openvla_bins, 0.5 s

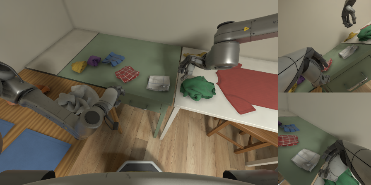R 220 -94 618, -26 56 79, 9 -80 59, 34, tips 14 25 134, 25 76 135, 7 76 135, -11 76 132. L -96 28 623, 17 11 98, -27 96 -6, 25, tips 15 -31 134, 25 -72 135, 6 -73 135, -11 -71 132. Base. Head 0 53. Camera 1394, 0 -59 -80

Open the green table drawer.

128 128 128 128 128 128 84 128 128 128 128 128 128 128 128 128 128 128 128 154 158 161 139 127 124 52 128 134 130 128 127 129 128 129 129 128 128 128 128 128 128 128 128
